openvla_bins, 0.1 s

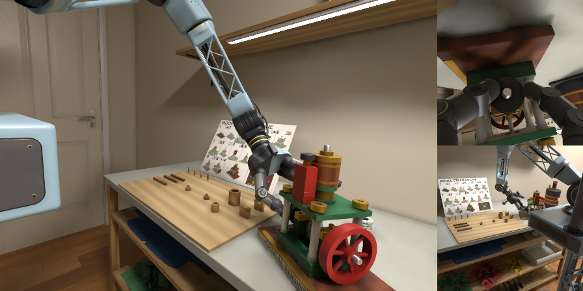R 179 149 528, 30 79 -54, 95 -23 20, 27, tips 0 -25 176, 30 124 158, 0 25 178, -30 124 158. Camera 1096, 5 -99 -15

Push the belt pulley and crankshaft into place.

128 128 128 128 128 128 45 128 128 128 128 128 128 128 126 128 128 128 128
